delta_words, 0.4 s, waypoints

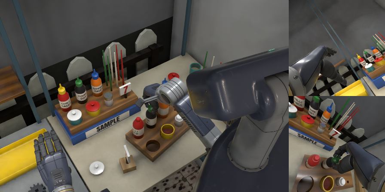R 28 929 767, -2 100 3, -40 -4 91, 20, tips 15 28 124, 24 63 125, 6 64 125, -10 42 56, -22 41 51. L -256 816 506, -35 50 79, 20 87 -46, 96, tips 15 12 123, 21 -106 124, 4 -106 125, -13 -107 122, -28 -104 102. Base. Camera 1070, 0 75 66, 100 0 0

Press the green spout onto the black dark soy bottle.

R up 41 away 1 tipnear 1 open 30t500485500i500517500m500516500r500498505l500498505 L up 1t500500500i500500500m500500500 B501500500
